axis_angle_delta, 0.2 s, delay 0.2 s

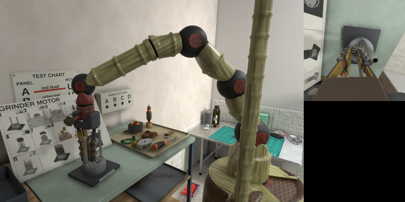R 422 527 68, 0 0 -100, -89 -46 0, 21. Camera -244 781 440, 74 -64 -22, -65 -76 0

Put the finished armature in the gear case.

position: 0.1 0.0 5.2
